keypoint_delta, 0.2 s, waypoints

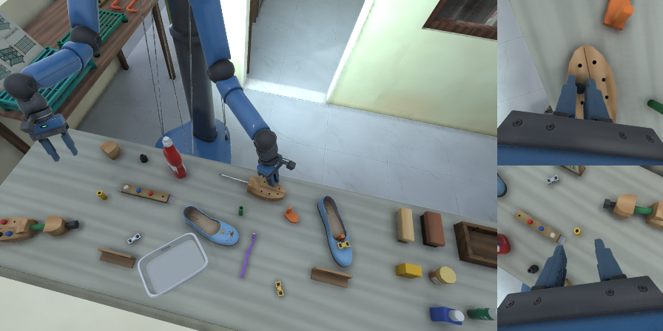R -568 746 466, 22 87 -45, -89 0 -45, 45. L 141 914 467, 24 95 -20, -65 0 -76, 17. Base. Camera 980, 4 86 51, 100 -5 0

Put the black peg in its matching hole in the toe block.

R500500500 L501505501510500512489500488 B500500500
